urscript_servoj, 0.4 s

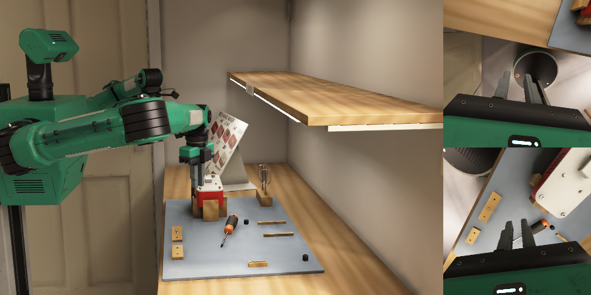R joints 106 26 -101 106 -77 82 -63, 527 -46 153, 0 2 -100, 63 78 1, 16. L joints 123 80 -96 138 -66 103 -114, 342 340 239, 0 0 -100, 11 -99 0, 26. Torso joints 608. Base. Camera 594 -1499 577, 0 98 -21, 100 -1 -1
servoj([1.8473, 0.4479, -1.7571, 1.8423, -1.3454, 1.4267, -1.1035]) # right
rq_move(218) # right
servoj([2.1469, 1.3979, -1.6703, 2.4042, -1.1508, 1.8062, -1.9843]) # left
rq_move(194) # left
set_torso([0.608])
set_base([0.000, 0.000, 0.0000])

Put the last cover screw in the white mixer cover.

servoj([1.8039, 0.5964, -1.8208, 2.0652, -1.4503, 1.3689, -1.0270]) # right
servoj([2.1449, 1.3985, -1.6720, 2.4036, -1.1539, 1.8055, -1.9855]) # left
